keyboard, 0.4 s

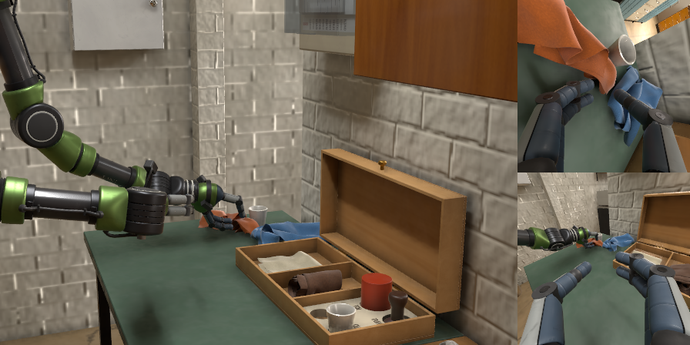R -173 375 1353, 40 21 89, 91 0 -41, 34, tips 0 -26 145, 12 25 147, -12 25 146. L -67 534 1757, 61 65 45, 77 -60 -19, 28, tips 0 23 145, 12 -22 147, -12 -22 147. Base. Camera 586, 0 23 97, 100 0 0

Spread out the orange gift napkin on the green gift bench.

L> a17 r18 w1 i8 e2 j9 x1
